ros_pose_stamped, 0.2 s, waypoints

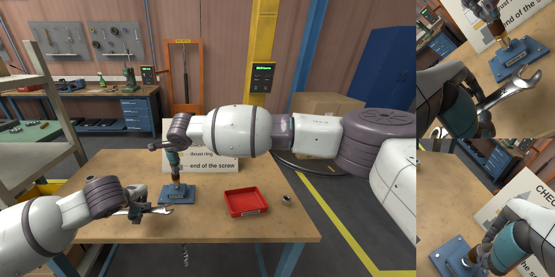R 745 233 159, 0 -1 -100, 85 53 0, 6, tips 21 40 152, 24 77 155, 9 56 79. L 593 326 52, 1 6 -100, -98 -20 -2, 6, tips 26 -39 133, 27 -77 135, 9 -55 79. Base. Camera 215 12 594, 88 13 -47, 14 -99 0
right_pose: {position: {x: 0.7447, y: 0.2326, z: 0.1587}, orientation: {x: 0.484, y: 0.875, z: -0.004, w: 0.004}}
right_gripper: {position: 0.0064}
right_thumb: {thumb_x: 0.0213, thumb_y: 0.0398, thumb_z: 0.1525}
right_index: {index_x: 0.0237, index_y: 0.0773, index_z: 0.1552}
right_middle: {middle_x: 0.0086, middle_y: 0.0558, middle_z: 0.0789}
left_pose: {position: {x: 0.5934, y: 0.3261, z: 0.0519}, orientation: {x: -0.775, y: 0.631, z: 0.015, w: 0.028}}
left_gripper: {position: 0.0065}
left_thumb: {thumb_x: 0.0256, thumb_y: -0.0392, thumb_z: 0.1331}
left_index: {index_x: 0.0266, index_y: -0.0769, index_z: 0.1347}
left_middle: {middle_x: 0.0087, middle_y: -0.0553, middle_z: 0.0788}
base: {forward: 0.0000, left: 0.0000, turn_left: 0.000}

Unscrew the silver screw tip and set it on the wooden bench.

right_pose: {position: {x: 0.7440, y: 0.2333, z: 0.1597}, orientation: {x: 0.329, y: 0.944, z: 0.001, w: -0.004}}
right_gripper: {position: 0.0000}
right_thumb: {thumb_x: 0.0224, thumb_y: 0.0465, thumb_z: 0.1507}
right_index: {index_x: 0.0256, index_y: 0.0645, index_z: 0.1512}
right_middle: {middle_x: 0.0085, middle_y: 0.0555, middle_z: 0.0797}
left_pose: {position: {x: 0.5930, y: 0.3271, z: 0.0526}, orientation: {x: -0.771, y: 0.636, z: 0.011, w: 0.027}}
left_gripper: {position: 0.0000}
left_thumb: {thumb_x: 0.0267, thumb_y: -0.0476, thumb_z: 0.1297}
left_index: {index_x: 0.0280, index_y: -0.0672, index_z: 0.1302}
left_middle: {middle_x: 0.0086, middle_y: -0.0553, middle_z: 0.0787}
base: {forward: -0.0001, left: -0.0003, turn_left: 0.000}
